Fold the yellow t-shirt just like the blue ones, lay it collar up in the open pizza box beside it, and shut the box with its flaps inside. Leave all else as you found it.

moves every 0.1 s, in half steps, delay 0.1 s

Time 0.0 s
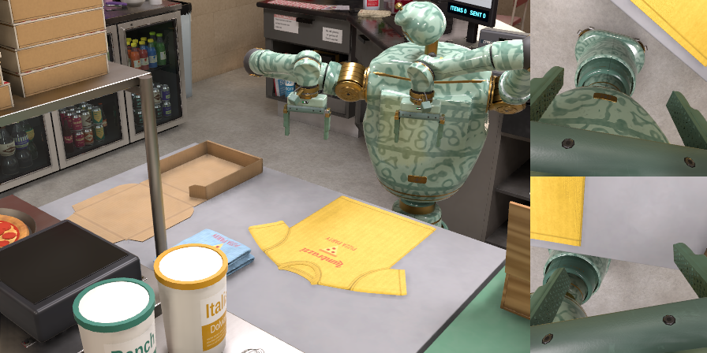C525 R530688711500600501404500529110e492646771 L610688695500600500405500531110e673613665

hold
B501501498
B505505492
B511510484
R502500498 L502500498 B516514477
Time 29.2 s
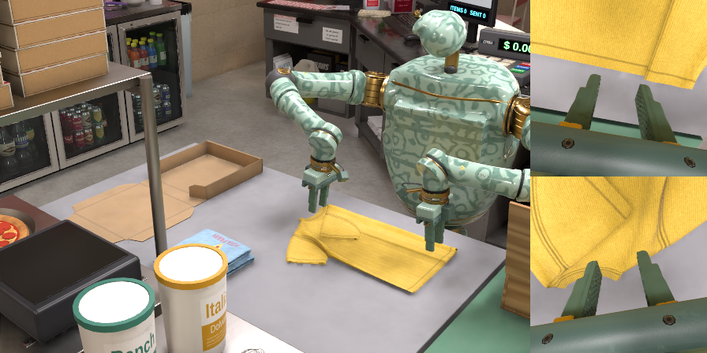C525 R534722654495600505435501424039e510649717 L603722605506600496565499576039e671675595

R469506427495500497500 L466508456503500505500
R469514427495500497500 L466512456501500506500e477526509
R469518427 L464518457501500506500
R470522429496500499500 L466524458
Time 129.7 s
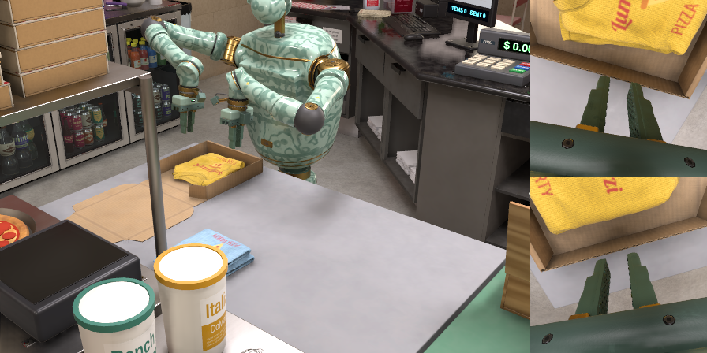C525 R430711779492599490435487425016e398635843 L473710743492599490565513575020e530670701

R487514480505500495495 L502516502505500495491
R487516480507500494500 L500518500505500497500
R487516480505500495497 L500520500505500495497
R487518480505500497500 L502520500505500495500e501524504
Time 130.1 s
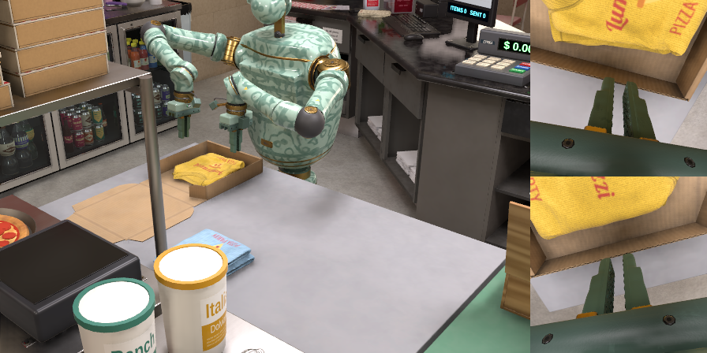C525 R428714774496600495435493424007e397638839 L473714743495600494565507575007e531673702

R487518480505500497500 L502520500505500497500
R488520482503500497500 L502520500505500497500
R488520482503500495493 L500522500505500497493
R488522484503500497500 L500524502503500497500
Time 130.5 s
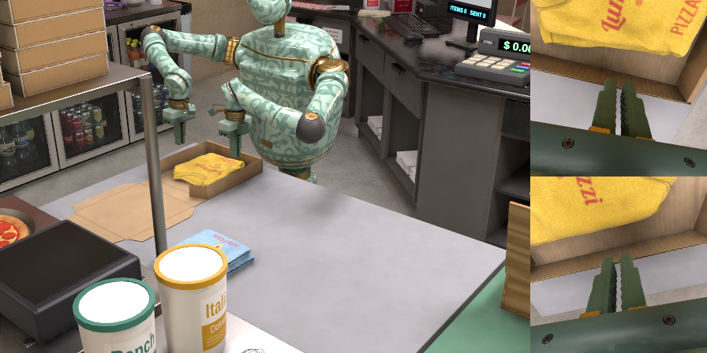C525 R425719770499600498435498424000e398642835 L473718743498600498565502576000e531678702

R490524484503500497500 L500524500503500497500
R491524486 L502524500
R491526488 L502526500
R492528492 L500528502
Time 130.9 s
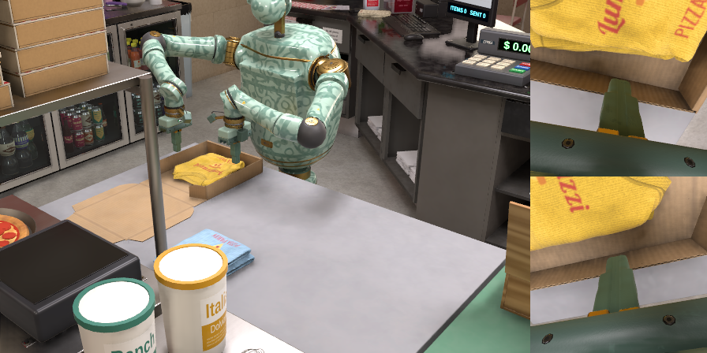C525 R423724767500600500435500424000e398647831 L473724743500600500565500576000e532683703

R492528492 L500528502
R494528493 L500528500
R494530493 L502528500500500498500e504528509
R495530495 L502528500
